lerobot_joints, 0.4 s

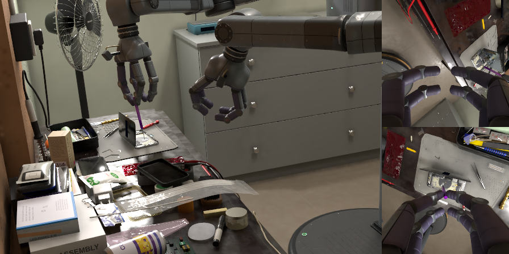R joints 75 28 -72 79 82 -94 114, 727 -88 120, -5 14 -99, 41 -90 -15, 2, tips 22 -11 175, 22 11 176, -22 13 175, -22 -12 175. L joints 65 62 -73 113 -103 65 17, 570 97 95, 28 -32 -91, 77 -48 41, 20, tips 22 19 156, 22 -19 156, -22 -19 156, -22 19 156. Torso joints 558. Camera 992 1533 564, -23 -92 -32, -96 27 -8
{"right_j1.pos": 74.9, "right_j2.pos": 28.1, "right_j3.pos": -72.1, "right_j4.pos": 79.2, "right_j5.pos": 82.5, "right_j6.pos": -93.8, "right_j7.pos": 114.2, "right_grip.pos": 2, "right_thumb_x.pos": 22.2, "right_thumb_y.pos": -11.0, "right_thumb_z.pos": 175.3, "right_index_x.pos": 22.1, "right_index_y.pos": 10.5, "right_index_z.pos": 175.6, "right_middle_x.pos": -22.1, "right_middle_y.pos": 13.5, "right_middle_z.pos": 174.7, "right_ring_x.pos": -22.1, "right_ring_y.pos": -11.7, "right_ring_z.pos": 175.3, "left_j1.pos": 65.1, "left_j2.pos": 61.5, "left_j3.pos": -73.0, "left_j4.pos": 113.1, "left_j5.pos": -103.2, "left_j6.pos": 64.6, "left_j7.pos": 16.6, "left_grip.pos": 13, "left_thumb_x.pos": 22.1, "left_thumb_y.pos": 19.4, "left_thumb_z.pos": 156.3, "left_index_x.pos": 22.1, "left_index_y.pos": -19.4, "left_index_z.pos": 155.6, "left_middle_x.pos": -22.1, "left_middle_y.pos": -18.7, "left_middle_z.pos": 156.1, "left_ring_x.pos": -22.1, "left_ring_y.pos": 18.9, "left_ring_z.pos": 156.0, "t1.pos": 557.8}

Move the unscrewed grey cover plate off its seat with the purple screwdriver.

{"right_j1.pos": 74.9, "right_j2.pos": 27.8, "right_j3.pos": -72.1, "right_j4.pos": 79.4, "right_j5.pos": 82.4, "right_j6.pos": -93.9, "right_j7.pos": 114.6, "right_grip.pos": 0, "right_thumb_x.pos": 22.1, "right_thumb_y.pos": -1.3, "right_thumb_z.pos": 171.4, "right_index_x.pos": 22.1, "right_index_y.pos": -4.4, "right_index_z.pos": 169.0, "right_middle_x.pos": -22.1, "right_middle_y.pos": 13.3, "right_middle_z.pos": 175.0, "right_ring_x.pos": -22.1, "right_ring_y.pos": -11.8, "right_ring_z.pos": 175.3, "left_j1.pos": 65.0, "left_j2.pos": 61.5, "left_j3.pos": -73.1, "left_j4.pos": 113.0, "left_j5.pos": -103.2, "left_j6.pos": 64.6, "left_j7.pos": 16.5, "left_grip.pos": 13, "left_thumb_x.pos": 22.1, "left_thumb_y.pos": 19.4, "left_thumb_z.pos": 156.5, "left_index_x.pos": 22.1, "left_index_y.pos": -19.5, "left_index_z.pos": 155.5, "left_middle_x.pos": -22.1, "left_middle_y.pos": -18.3, "left_middle_z.pos": 155.5, "left_ring_x.pos": -22.1, "left_ring_y.pos": 19.4, "left_ring_z.pos": 155.8, "t1.pos": 557.8}
